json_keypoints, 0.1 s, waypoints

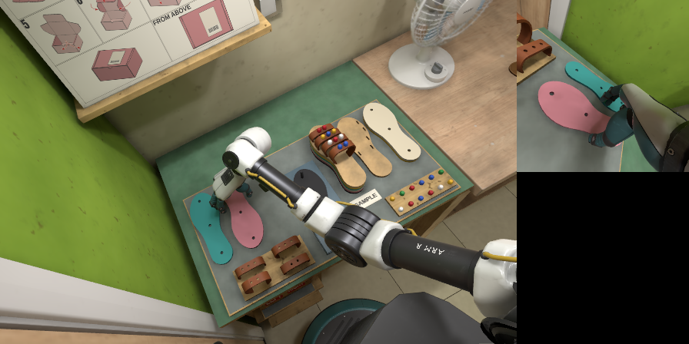R 599 -102 61, 0 1 -100, 39 92 1, 70, tips 15 4 125, 24 89 126, 6 89 125, -10 40 66, -22 39 59. Base. Camera 199 36 896, 42 -26 -87, -75 -64 -17
{"arm": {"points": [598.3, -103.1, 180.5, 581.0, -143.5, 60.2, 616.1, -60.8, 60.9], "thumb": [15.2, 4.4, 124.7], "index": [23.7, 89.0, 125.6], "middle": [6.3, 89.4, 125.2], "ring": [-10.0, 40.0, 66.4], "little": [-21.6, 39.3, 59.1]}, "base": [0.0, 0.0, 0.000]}

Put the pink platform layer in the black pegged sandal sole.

{"arm": {"points": [599.0, -104.4, 144.5, 583.9, -141.3, 24.2, 615.9, -66.1, 24.9], "thumb": [15.2, 7.4, 124.7], "index": [23.7, 85.0, 125.6], "middle": [6.3, 84.4, 125.2], "ring": [-10.0, 40.0, 66.6], "little": [-21.4, 39.3, 58.5]}, "base": [-0.6, -0.3, 0.000]}
